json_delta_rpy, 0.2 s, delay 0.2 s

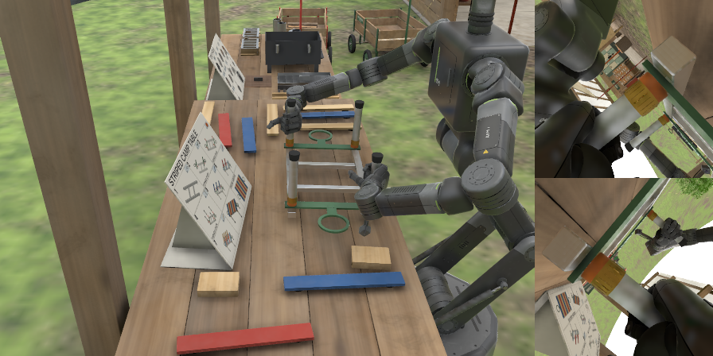R 562 -160 937, 77 64 -3, -64 76 -12, 3, tips 15 19 124, 20 36 70, 5 37 66, -10 33 62, -20 32 60. L 325 132 931, 41 -91 -4, 91 41 13, 3, tips 15 -18 125, 19 -35 71, 5 -37 67, -10 -33 62, -17 -27 74. Base. Camera 617 1492 1717, -1 -86 -51, -100 2 -1

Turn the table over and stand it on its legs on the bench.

{"right": {"position": {"x": -6.7, "y": -0.2, "z": 43.8}, "rotation": {"roll": -0.6, "pitch": -8.6, "yaw": -0.1}, "grip": 0.04}, "left": {"position": {"x": 1.5, "y": -1.0, "z": 7.0}, "rotation": {"roll": -0.1, "pitch": -8.9, "yaw": -0.1}}}
